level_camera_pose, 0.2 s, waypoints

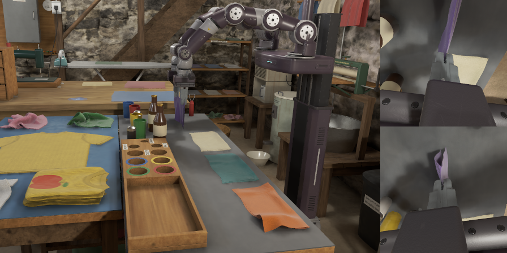R -58 351 1784, 0 100 0, 98 0 21, 2. L -19 350 1608, 0 100 0, 98 0 20, 2. Base. Camera 486, 1 28 96, 100 -3 0
R486588696500600500598500521002 L495587652500600500598500520002 B500500500

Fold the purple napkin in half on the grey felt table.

R487590696498600499598502521000 L497589652499600500598501520000
